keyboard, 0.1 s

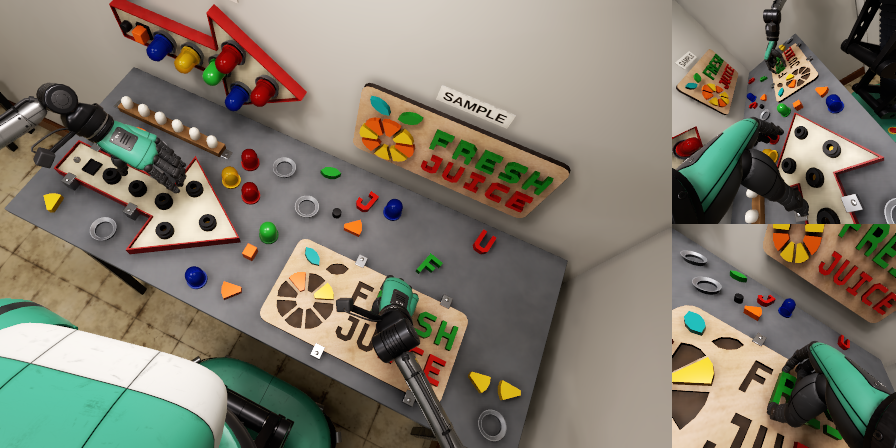R 155 933 238, -14 99 9, 43 -2 90, 32, tips 15 13 124, 15 77 125, 6 45 62, -10 43 56, -22 41 51. L -332 813 454, 1 100 1, -96 1 27, 96, tips 15 12 123, 21 -106 124, 4 -106 125, -13 -107 122, -28 -104 102. Base. Camera 960, 6 91 41, 100 -7 0

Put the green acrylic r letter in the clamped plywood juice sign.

R> x15 thumb 0 -6 2 index -1 4 1
